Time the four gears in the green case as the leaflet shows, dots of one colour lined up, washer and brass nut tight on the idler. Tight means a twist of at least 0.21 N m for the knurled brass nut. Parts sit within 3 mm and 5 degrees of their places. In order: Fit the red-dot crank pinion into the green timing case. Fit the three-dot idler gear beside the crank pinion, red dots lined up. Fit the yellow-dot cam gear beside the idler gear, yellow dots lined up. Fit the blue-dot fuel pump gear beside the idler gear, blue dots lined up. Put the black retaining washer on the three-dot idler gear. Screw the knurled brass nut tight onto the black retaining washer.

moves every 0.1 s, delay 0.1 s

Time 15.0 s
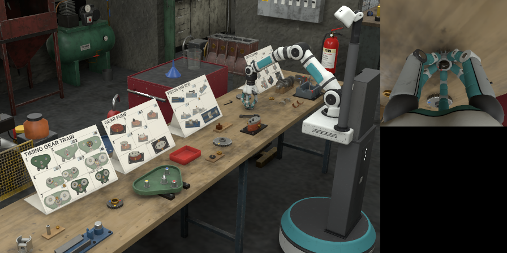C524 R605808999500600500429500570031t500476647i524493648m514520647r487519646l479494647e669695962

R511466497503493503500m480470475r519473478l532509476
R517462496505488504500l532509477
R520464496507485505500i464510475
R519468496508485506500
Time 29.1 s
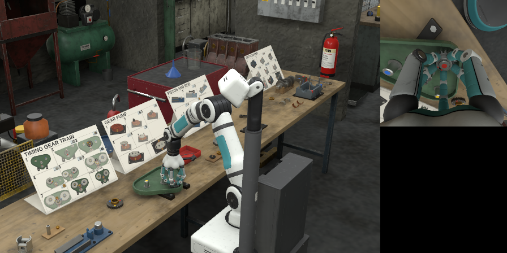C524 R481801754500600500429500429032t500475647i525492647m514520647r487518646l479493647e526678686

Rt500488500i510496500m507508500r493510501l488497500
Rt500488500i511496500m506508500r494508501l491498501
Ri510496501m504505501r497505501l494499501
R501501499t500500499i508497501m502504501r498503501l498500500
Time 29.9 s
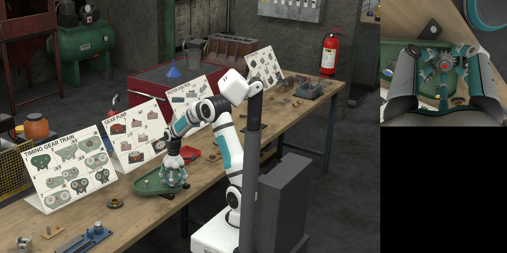C524 R481800755500600500429500429053t500466646i536488647m521528646r480527647l468489646e526678685

R477468484504507503500l501500500
R467475478507510506500
R462483475508512509500
R461489474508513512500
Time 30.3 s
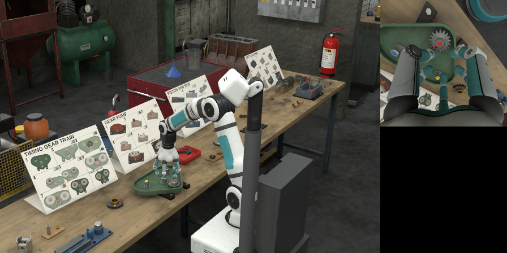C524 R472788749496600506423501436052t500466646i532489647m520528647r481527646l468489646e528673676

R461492475507513513500
R462493475506512514500
R462494475504511515500
R463494476503511516500
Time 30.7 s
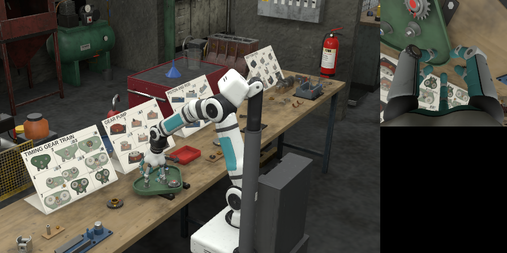C524 R454784739480596519413492451051t500466646i532490647m520528647r481527646l469489646e529669667

R464494477502510516500
R464494477501510517500
R465494477500509517500
R467494478498508514500
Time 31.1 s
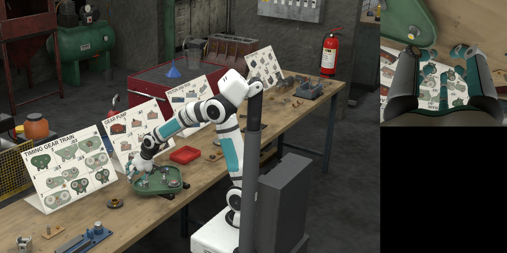C524 R437781729462588528410473465051t500466646i532490647m520528647r481527646l469489646e529668662

R469494480497506511500
R476496485497503507500
R485497490498501504500
R493497495
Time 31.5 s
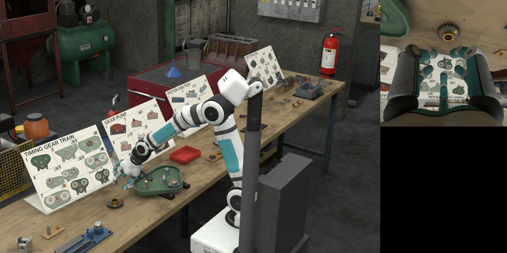C524 R423779720451582529413458474051t500466646i532490647m520528647r481527646l469489646e526669660

hold
hold
hold
R499506502498500497500t500496500i504499500m502503500r497503500l496499500
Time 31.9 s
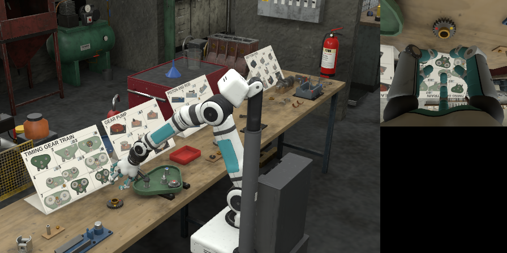C524 R421779719450582528414456475051t500466646i532490647m520528647r481527646l469489646e525669660

R495512504497500494500t500494500i506498500m503504500r496505500l494498500
R492515505495500490500
R493514505493500487500i503499500
R493514505492500486500
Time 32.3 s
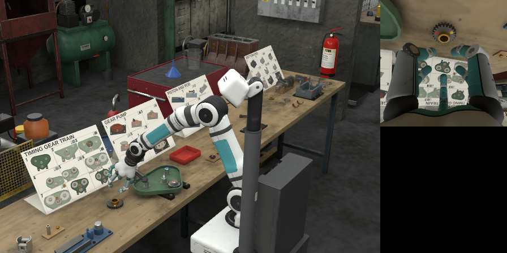C524 R418783720457587525410463477061t500461646i537488647m522531647r477531646l464488646e519672663

R493513505492500486500
R493514504492500486500
R494514504491500486500
R494514504492500486500
